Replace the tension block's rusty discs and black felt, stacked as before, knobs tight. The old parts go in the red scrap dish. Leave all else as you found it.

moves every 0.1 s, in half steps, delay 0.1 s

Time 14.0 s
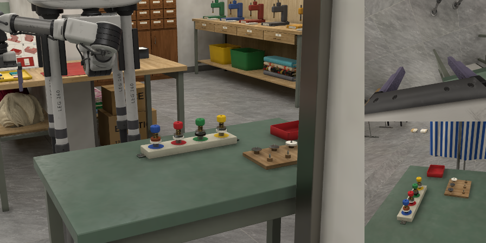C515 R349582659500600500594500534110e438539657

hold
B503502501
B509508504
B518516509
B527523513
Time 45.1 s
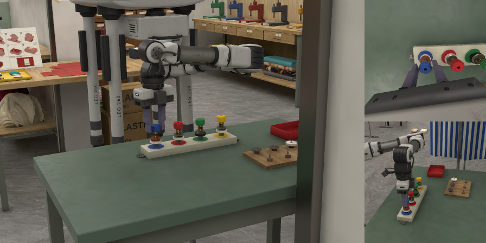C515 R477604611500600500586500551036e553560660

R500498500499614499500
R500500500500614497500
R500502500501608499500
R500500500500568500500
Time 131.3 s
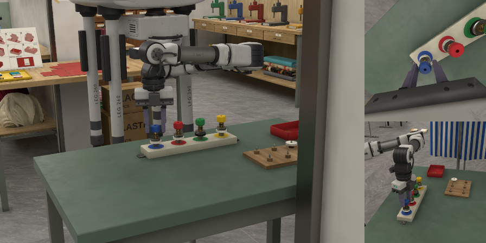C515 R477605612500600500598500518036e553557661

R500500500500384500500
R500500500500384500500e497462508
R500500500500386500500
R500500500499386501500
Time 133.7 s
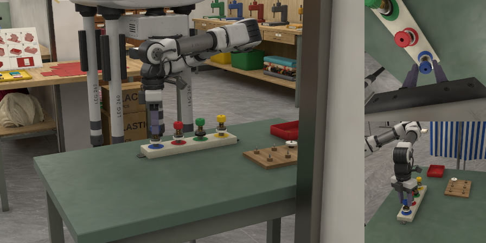C515 R477605612500600499507499400036e551540665

hold
hold
hold
hold
hold
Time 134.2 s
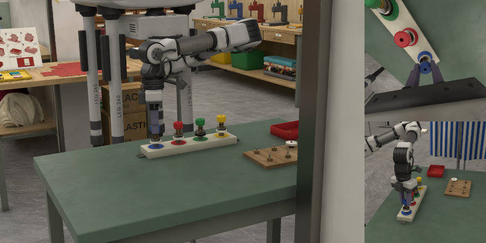C515 R477605611500600499507499400026e551540665

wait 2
R500500500501548501500
R500500500501594499500
R500500500501612499500e509542489
R500500500501614499500
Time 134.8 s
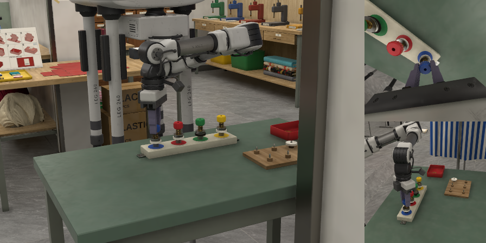C515 R477605611500600499465500406026e551542664

R500500500501614499500
R500500500501614499500
R500500500501614499500
R500500500501614499500
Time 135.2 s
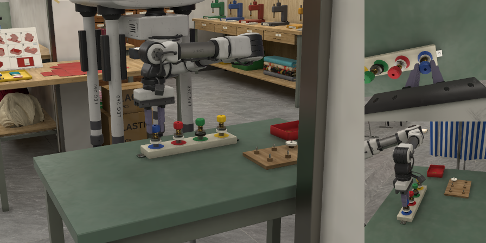C515 R477605612499600500407499463026e553550662

R500500500500614497500e499528490
R500500500500616497500
R500500500500616497500
R500500500500614497500
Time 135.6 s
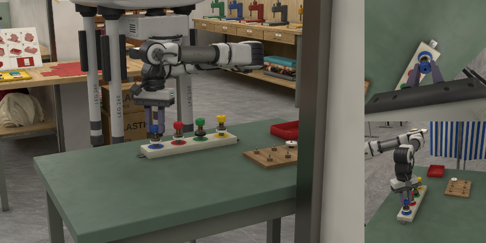C515 R477605612499600500411499545026e553557661

R500500500499614499500
R500500500499614499500e500498500
R500500500499614499500e497488500
R500500500499614499500
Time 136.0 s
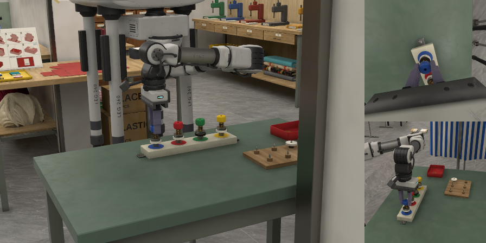C515 R477605612499600501473499596026e553559660

R500500500499616499500
R500500500499616499500e501494501
R500500500499614499500e501484504
R500500500499614499500
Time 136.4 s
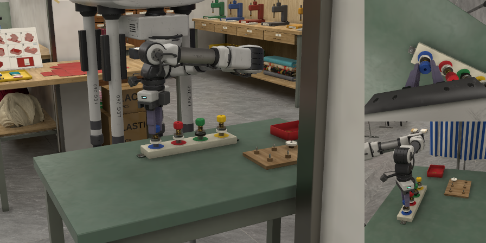C515 R477605611500600501554499584026e553560660

R500500500499614499500
R500500500499614499500e501498501
R500500500499614499500e500486503
R500500500499616499500
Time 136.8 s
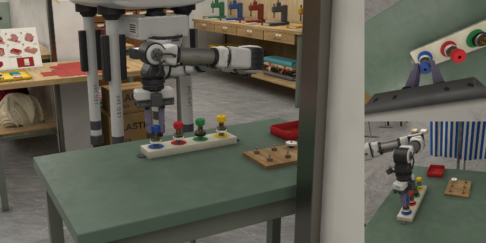C515 R477605611500600501599500517026e553560660

R500500500500616500500
R500500500500606500500
R500500500500568500500
hold
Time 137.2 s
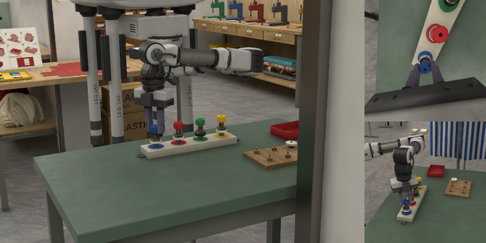C515 R477605611500600500583500444027e553562659

hold
hold
R500500500500504500513
hold
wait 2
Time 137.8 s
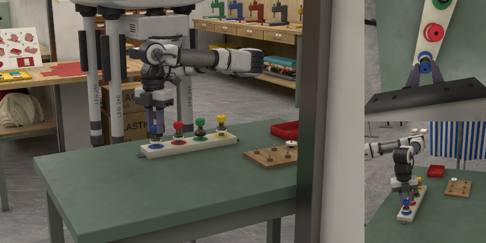C515 R477605611500600500580500440026e553562659

hold
hold
hold
hold
R500488500500496500500
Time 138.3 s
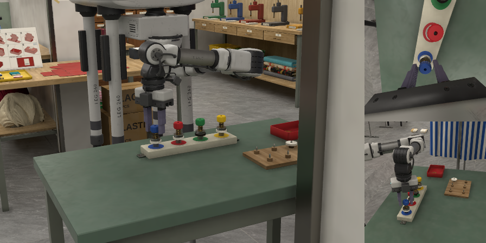C515 R477605611500600500579500439039e553562659

R501474501500492500500
R508456506500490500500e503462511
R521448510500486500500e512438530
R549462522500484500500e530452554
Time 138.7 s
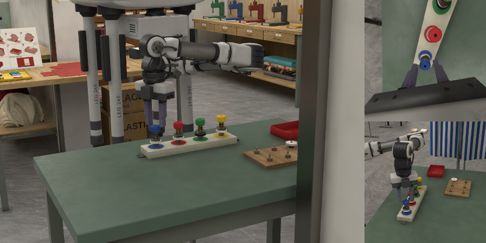C515 R479599612500600500582500443039e553558660

R576482536500482500500
R595496542500482500500
R601500545500484500500
R597506546500484500500
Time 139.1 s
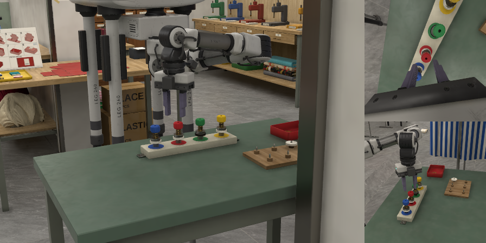C515 R495595620500600500589500454039e561553675

R585510540500486500500
R559516527501488499500
R532520513501490499500
R513516505
